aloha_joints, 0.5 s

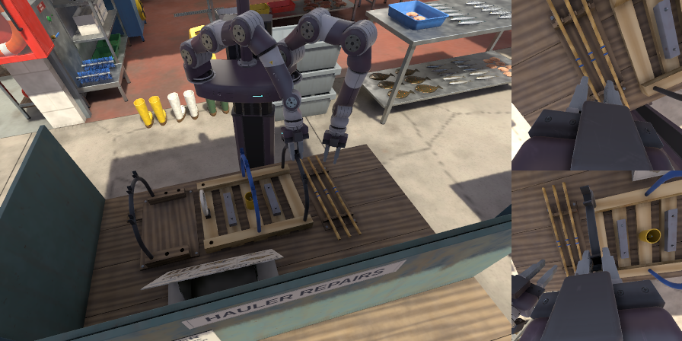R joints -59 57 1 88 -33 21 68, 371 246 283, 31 14 -94, 35 -94 -2, 22. L joints 57 42 38 108 -54 -24 -19, 282 398 182, 33 -8 -94, -26 -97 -1, 32. Torso joints 909. Base. Camera 1114 207 1033, -65 -11 -75, -11 99 -5
[0.995, 0.725, 0.666, 1.876, -0.950, -0.411, -0.328, 0.34, -1.032, 0.987, 0.014, 1.533, -0.571, 0.375, 1.192, 0.24, 0.909, 0.000, 0.000, 0.000]

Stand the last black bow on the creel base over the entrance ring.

[0.993, 0.725, 0.665, 1.876, -0.949, -0.410, -0.327, 0.34, -1.000, 0.690, 0.030, 1.788, -0.523, 0.386, 1.113, 0.51, 0.909, 0.000, 0.000, 0.000]
